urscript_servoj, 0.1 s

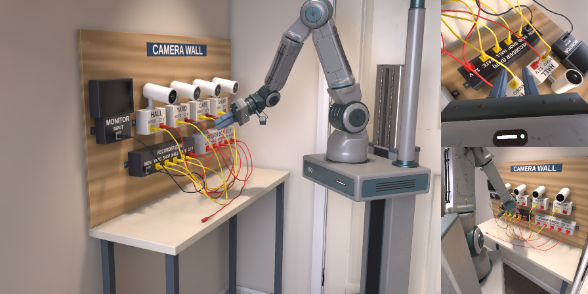R joints 5 16 -41 143 -53 -51 75, 476 -224 289, 88 -10 -46, 40 67 62, 27. Torso joints 539. Base. Camera 1076 1418 542, -34 -92 -19, -94 35 0
servoj([0.0839, 0.2706, -0.7158, 2.4915, -0.9231, -0.8987, 1.3045])
rq_move(193)
set_torso([0.539])
set_base([0.000, 0.000, 0.0000])

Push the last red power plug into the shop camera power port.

servoj([0.0401, 0.2438, -0.6852, 2.5235, -0.9923, -0.8643, 1.2360])
set_base([0.000, 0.000, -0.0002])
